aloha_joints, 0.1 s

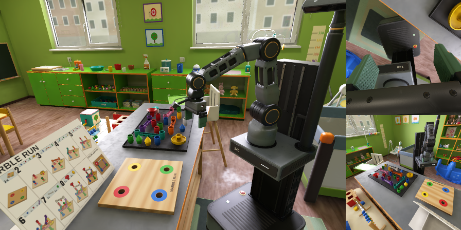R joints 17 3 113 0 64 -17, 418 -109 231, 0 0 -100, 0 -100 0, 94. Torso joints 444. Base. Camera 921 565 624, -45 -80 -40, -86 51 -4
[0.298, 0.056, 1.966, -0.001, 1.121, -0.298, 1.00, 0.444, 0.000, 0.000, 0.000]

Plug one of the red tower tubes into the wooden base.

[0.301, 0.052, 1.969, 0.000, 1.120, -0.301, 1.00, 0.444, 0.011, 0.000, 0.021]
